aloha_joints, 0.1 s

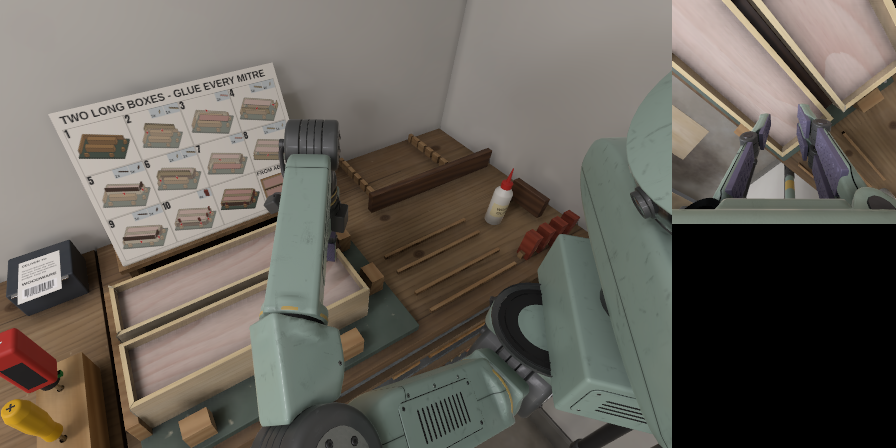R joints -50 113 61 118 55 102 -79, 560 -102 161, 0 0 -100, 2 -100 0, 34. Torso joints 598. Base. Camera 414 300 693, 19 -67 -71, -96 -27 -1
[-0.881, 1.973, 1.066, 2.064, 0.968, 1.784, -1.373, 0.28, 0.598, 0.000, 0.000, 0.000]

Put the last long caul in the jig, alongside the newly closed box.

[-0.732, 1.969, 1.078, 2.077, 0.973, 1.760, -1.258, 0.28, 0.598, 0.000, 0.000, 0.000]
